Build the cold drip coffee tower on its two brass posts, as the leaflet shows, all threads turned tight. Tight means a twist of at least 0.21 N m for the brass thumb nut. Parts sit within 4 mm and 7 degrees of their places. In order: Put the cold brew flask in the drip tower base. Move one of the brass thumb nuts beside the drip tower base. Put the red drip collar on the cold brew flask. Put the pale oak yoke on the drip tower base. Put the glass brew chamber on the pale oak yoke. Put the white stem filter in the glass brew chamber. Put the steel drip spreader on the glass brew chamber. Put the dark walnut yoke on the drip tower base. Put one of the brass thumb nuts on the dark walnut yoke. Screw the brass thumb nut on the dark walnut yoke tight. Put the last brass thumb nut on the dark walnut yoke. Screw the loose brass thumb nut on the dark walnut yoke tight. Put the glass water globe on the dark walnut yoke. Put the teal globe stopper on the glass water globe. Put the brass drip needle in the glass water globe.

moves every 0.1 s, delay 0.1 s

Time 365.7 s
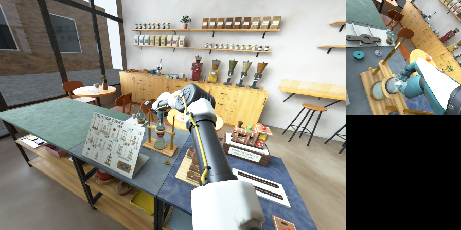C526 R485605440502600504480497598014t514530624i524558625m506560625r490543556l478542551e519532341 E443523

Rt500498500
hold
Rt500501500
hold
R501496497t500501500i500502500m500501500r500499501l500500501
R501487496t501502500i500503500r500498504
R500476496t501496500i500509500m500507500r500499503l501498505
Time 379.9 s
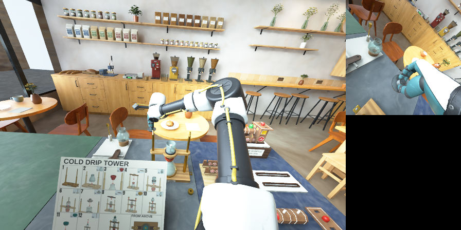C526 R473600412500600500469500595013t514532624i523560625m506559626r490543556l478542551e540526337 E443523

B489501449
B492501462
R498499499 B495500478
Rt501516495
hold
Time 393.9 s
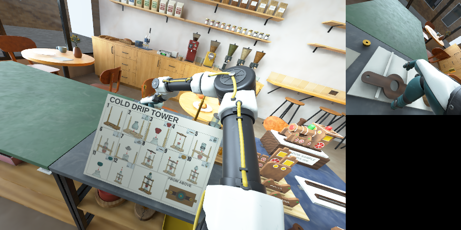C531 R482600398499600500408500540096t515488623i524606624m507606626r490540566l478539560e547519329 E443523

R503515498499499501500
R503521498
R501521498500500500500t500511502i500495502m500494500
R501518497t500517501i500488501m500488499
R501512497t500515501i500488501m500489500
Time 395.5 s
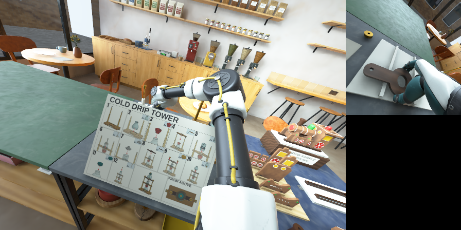C531 R483612398499600499408500539077t515503625i524595626m506595625r490540560l479540555e542523332 E443523

R502489497r500501498l500501498
R502479497500501500500
R502469497500506500500
R503464498500510500500r499501499l500501499
R505459500501514500500
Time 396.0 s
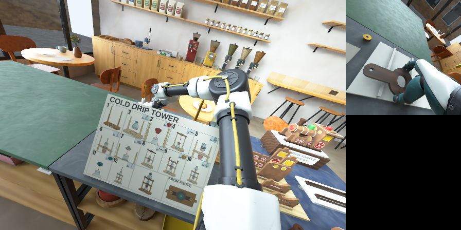C531 R483606398499600499409500542077t515503625i524595626m506595625r490541558l479541552e547522330 E443523

R508456502501517500500
R510454502501519500500r500501499
R513452503500519500500
R515452503500519500500
R516452503500519499500
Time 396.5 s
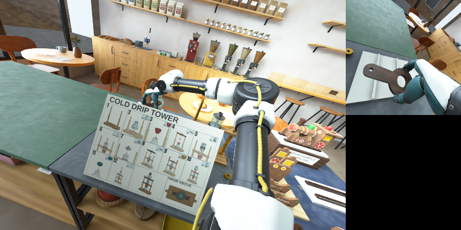C531 R487584400499600499426500567077t515503625i524595626m506595625r490542556l478542551e562522327 E443523

R517453502500519499500
R517453502500519500500
R518454501501520500500
R518453500501520499500
R518454499500519499500
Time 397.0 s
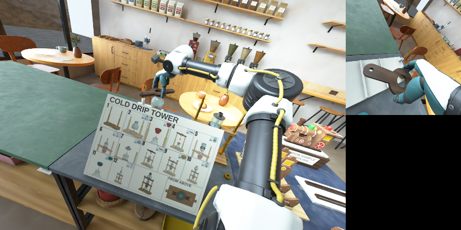C531 R496560403499600500454499589077t515503625i524595626m506595625r490542556l478542551e564515321 E443523

R518453498500519499500
R518454497500519500500
R518455497500519500500
R517459496500517499500
R513467496500513499500
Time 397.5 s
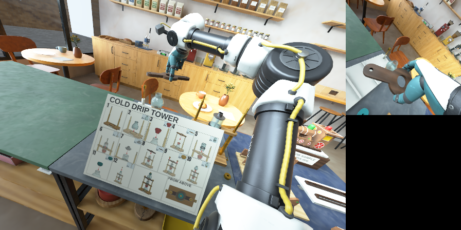C531 R505537403499600500487500599077t515503625i524595626m506595625r490542556l478542551e559502313 E443523

R509477497500509500500
R504489498
hold
R500498498
hold
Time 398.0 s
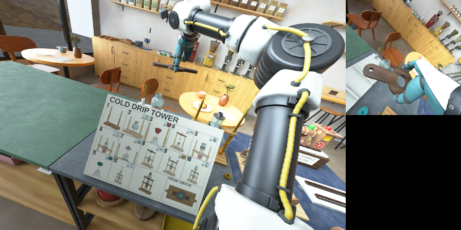C531 R509527402500600500501500600077t515503625i524595626m506595625r490542556l478542551e554498311 E443523

hold
hold
R500498499
hold
hold
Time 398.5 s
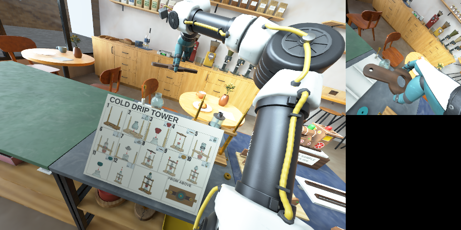C531 R509527402500600500501500600077t515503625i524595626m506595625r490542556l478542551e554497310 E443523

hold
B500502496
B499508485
B498517468
B498526452
B498533440
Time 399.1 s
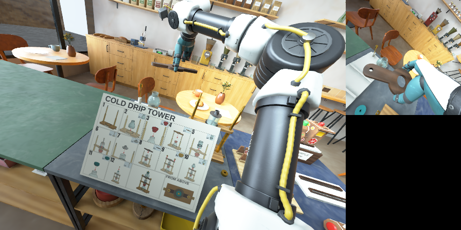C531 R509528402500600500501500600077t515503625i524595626m506595625r490542556l478542551e554497309 E443523

B498536434
B498537431
B498537431
R501499500 B498534437
B498527449
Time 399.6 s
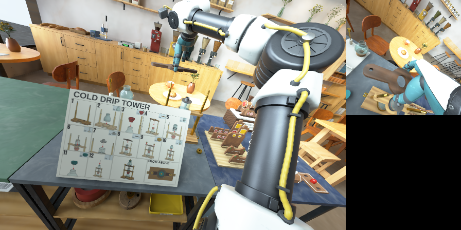C531 R509527402500600500501500600077t515503625i524595626m506595625r490542556l478542551e554497311 E443523

B498520463
B499510481
hold
hold
hold
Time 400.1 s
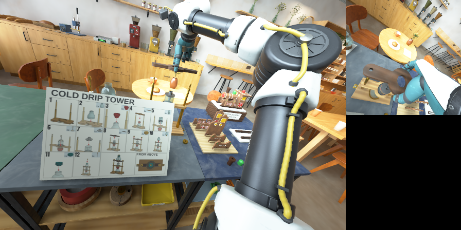C531 R509527403500600500501500600077t515503625i524595626m506595625r490542556l478542551e554498312 E443523

hold
hold
hold
hold
hold
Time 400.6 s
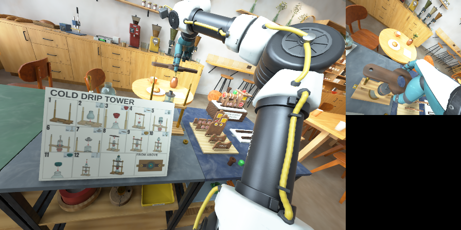C531 R509527402500600500501500600077t515503625i524595626m506595625r490542556l478542551e554497311 E443523

R502504500
R503508502
R502507502
hold
hold
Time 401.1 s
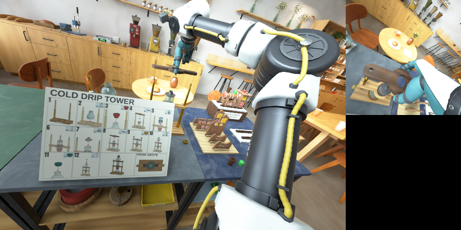C531 R510530404500600500501500600077t515503625i524595626m506595625r490542556l478542551e555499312 E443523

hold
R501502497500501500500
R502508497
R502514497500501501500i498487501r500501499
R502516497501501502500
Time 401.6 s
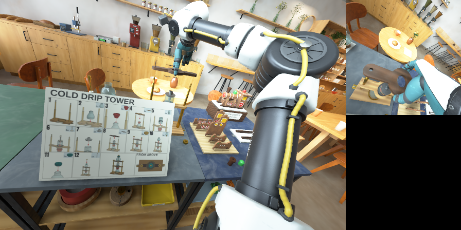C531 R510532403500600500502500600077t515503625i524595626m506595625r490542556l478542551e557500312 E443523

R501513496
R500509496
R500506497
R500505498
R501504499
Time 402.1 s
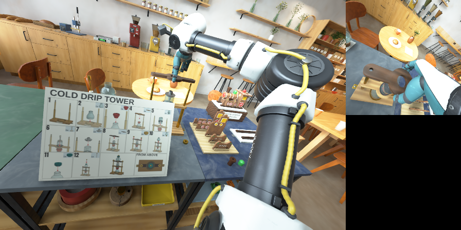C531 R510539402498600501503499600077t515503625i523595626m506595625r490543556l478542551e563505315 E443523

R501503498
R500501498
R500499498
hold
hold
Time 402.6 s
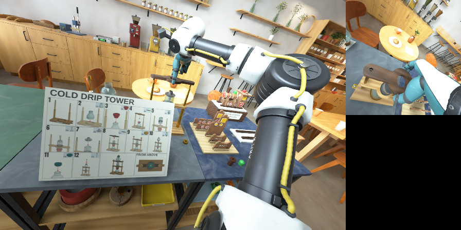C531 R510542403498600501503499600077t515503625i523595626m506595625r490543556l478542551e564507315 E443523

R501505498
R501512498
R500514499
R500510499t501518499i499491501m501490500
R500505498t500506500i500497500m500497500
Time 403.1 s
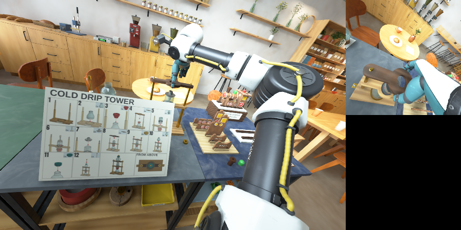C531 R510547403498600501503499600077t515503625i523595626m506595625r490543556l478542551e566511317 E443523

Rt500499500i500501500m500501500
Rt500497500i500504500m500503500
Rt500496500i500505500m500505500
Rt500488499i500505500m500510500r500499504l500499502
Rt500490499i500504499m500506500r500499503l501498505
Rr500498507l500499504
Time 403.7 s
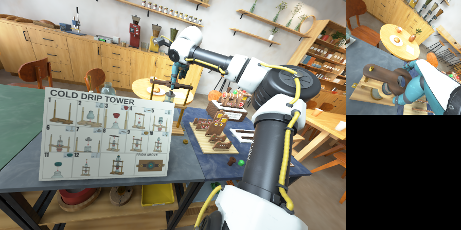C531 R510548403498600501503499600090t515496624i523601626m507601625r490542556l478541552e567512318 E443523

Rr500499504
R501497498i501503499l500500502
Rr500500502
Rr500500502
Rr500500502l500500502
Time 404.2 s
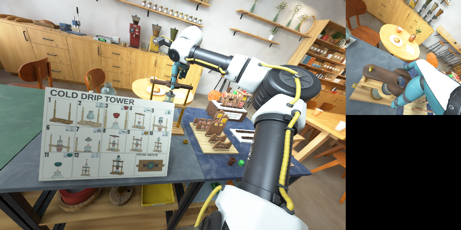C531 R510548403498600501503499600096t515490623i523600626m507604625r490541563l478540557e567512318 E443523

Rr500500502
Rr500500502
R500497498l501500501
R500491498
R500484498t500509501i500498499m500494500l501499501
R500477498t500515501i500491499m500488500
R500473498m500488500
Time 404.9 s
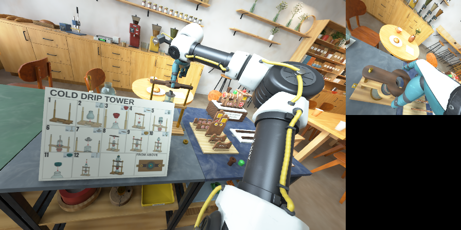C531 R510545402498600501503499600096t515492624i524601626m507603625r490541566l479540559e566510317 E443523

R500473498t500511500i500490500m500488500
R500477498t500505500i500489500m500488500
R500486498t500506500i500494500m500495500
R501493499t500505500i500495500m500495500
R501497499i500498500
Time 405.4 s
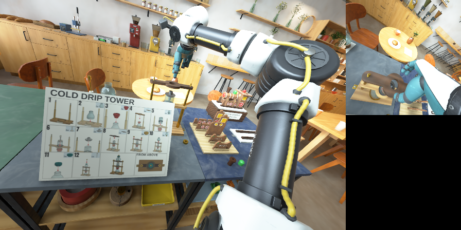C531 R510534402498600501503499600061t515508625i523584625m506584625r490541566l479539560e560502313 E443523

Rt500501500
Rt500501500
Rt500507500i500496500m500496500r500500499l500500499 B500500507
Rt500499500i500499500m500499500r500499500l500501500 B500500519
Rt500499500l500501500 B500500533
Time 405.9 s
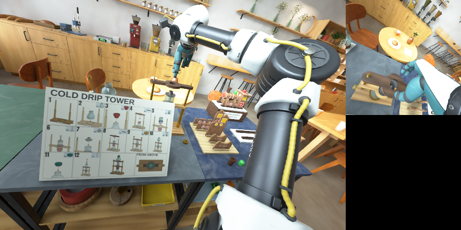C531 R510534403498600501503499600054t515513625i523581625m506581625r490540566l479539560e559502313 E443523

R499499498l500500501 B500500546
Rm500501500 B500500557
Rr500501500 B500501565
B500501571
B500500575
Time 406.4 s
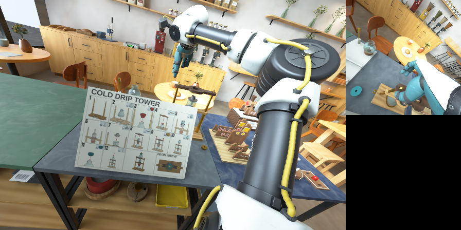C531 R510534402498600501503500600054t515512625i523581625m506581625r490540566l479539560e559502312 E443523

B500500577
B500500574
B500500571
B500500564
B500501554
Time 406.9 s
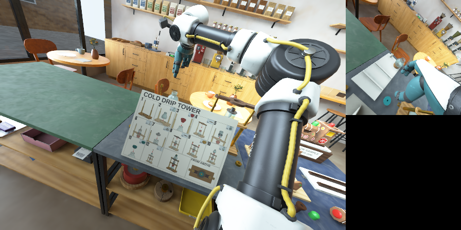C531 R510534402498600501503500600054t515512625i523581625m506581625r490540566l479539560e560502313 E443523

B500501543
B500500531
B500500516
hold
hold
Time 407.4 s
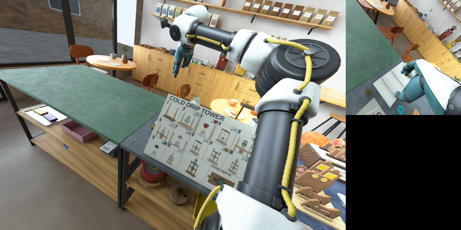C531 R510534402498600501503499600054t515512625i523581625m506581625r490540566l479539560e560502313 E443523

hold
hold
hold
R497507495500503500500
R494516493500506500500
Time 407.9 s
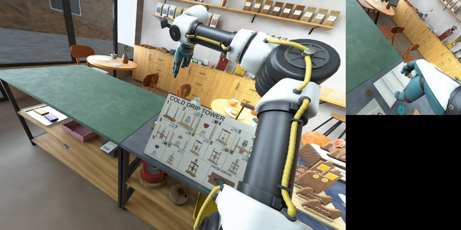C531 R510534402498600501503499600054t515512625i523581625m506581625r490540566l479539560e560502313 E443523

R488528494500510500500
R484537498500513499500
R480544502500515499500
R478547505500516500500
R479549506500516500500
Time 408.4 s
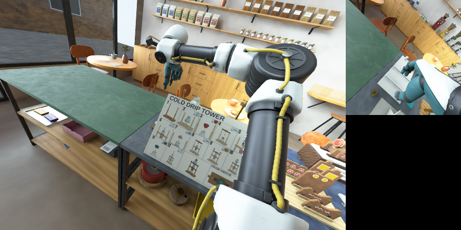C531 R502553402499600501524500597054t515512625i523581625m506581625r490540566l479539560e556504317 E443523

R482549506500516500500
R486550504500516500500
R489550501500517500500
R495551496500517500500
R500550491500516500500
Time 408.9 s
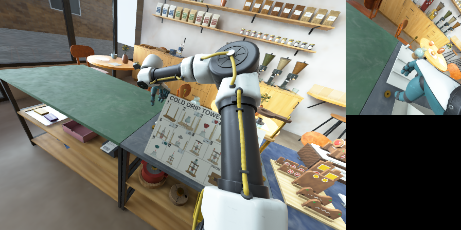C531 R494580404500600500552500585054t515512625i523581625m506581625r490540566l479539560e538508323 E443523

R507547486500515500500
R511541484500514500500
R510531487500511500500
R506522492500508500500
R503511496
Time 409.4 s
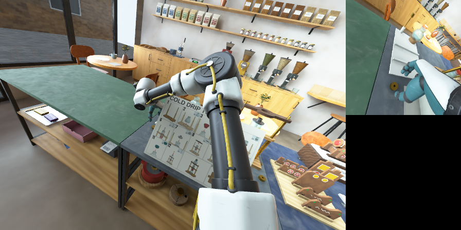C531 R497602399500600500571500571054t515512625i523581625m506581625r490540566l479539560e532515328 E443523

R501502498
hold
hold
R500506498
R501514498
R501520498
